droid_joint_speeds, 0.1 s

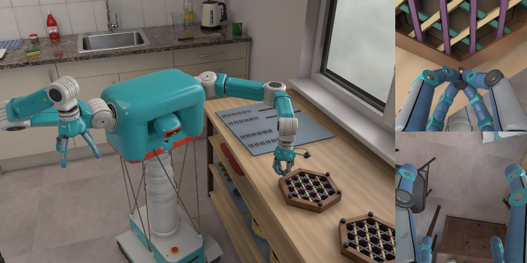R joints 169 108 -128 110 120 -115 -1, 304 -446 344, 0 0 -100, 83 56 0, 126, tips 0 -73 123, 72 0 123, 0 72 123, -72 0 123. L joints 80 54 -67 81 -92 89 24, 557 267 72, 1 -1 -100, 94 -33 1, 10, tips 0 11 123, 12 0 122, 0 -12 123, -12 0 122. Torso joints 314. Base. Camera 1308 -701 974, -70 51 -51, 60 80 -3

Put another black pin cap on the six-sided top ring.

[0.00, 0.00, 0.00, 0.00, 0.00, 0.00, 0.00, 0.00, 0.000, 0.000, 0.000, 0.000, 0.000, 0.000, 0.000, 0.000, 0.000, 0.000, 0.000, 0.000, -0.07, -0.03, -0.03, -0.01, -0.05, -0.08, 0.00, 1.00, 0.000, 0.000, 0.000, 0.000, 0.000, 0.000, 0.000, 0.000, 0.000, 0.000, 0.000, 0.000, 0.000, 0.000, 0.000, 0.00]
